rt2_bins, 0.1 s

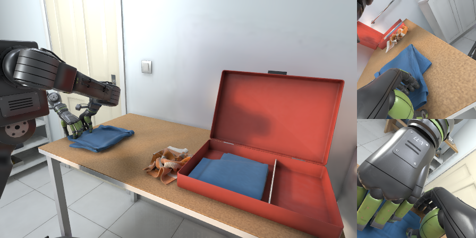R 459 168 18, 0 -4 -100, 6 100 -4, 45, tips 14 16 124, 21 76 125, 4 77 125, -12 75 121, -27 77 110. L 357 165 17, 1 -9 -100, -3 100 -9, 48, tips 16 -15 124, 21 -76 125, 4 -78 125, -13 -75 122, -27 -76 109. Base. Camera -294 -843 501, 84 44 -33, 48 -88 4

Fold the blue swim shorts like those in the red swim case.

0 128 127 128 128 128 128 157 128 131 127 128 127 127 128 129 127 128 125 128 128 125 128 128 127 128 128 128 128 219 128 125 128 128 129 128 128 129 128 128 129 128 127 129 128 128 128 128
